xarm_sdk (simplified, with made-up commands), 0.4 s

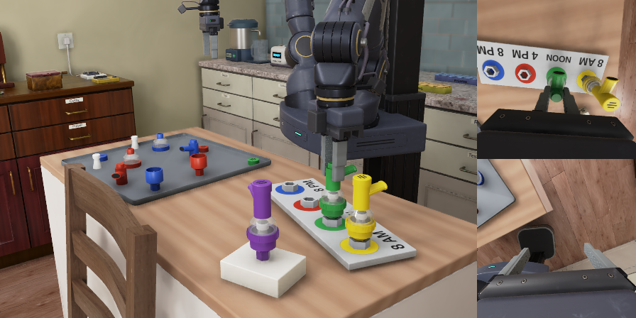R 350 -297 236, 0 0 -100, 0 -100 0, 110. L 329 625 116, 0 1 -100, -8 100 1, 25. Base. Camera 707 1430 421, -24 -92 -30, -97 26 -3
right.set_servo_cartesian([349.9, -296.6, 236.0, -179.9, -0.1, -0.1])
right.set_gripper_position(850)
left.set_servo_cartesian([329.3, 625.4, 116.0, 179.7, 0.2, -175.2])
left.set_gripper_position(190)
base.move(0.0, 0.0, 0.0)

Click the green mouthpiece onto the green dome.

right.set_servo_cartesian([350.9, -294.5, 236.4, -180.0, 0.0, -0.1])
left.set_servo_cartesian([328.7, 625.7, 109.6, 180.0, 0.0, -175.2])
left.set_gripper_position(114)
base.move(-0.2, 0.1, 0.0)
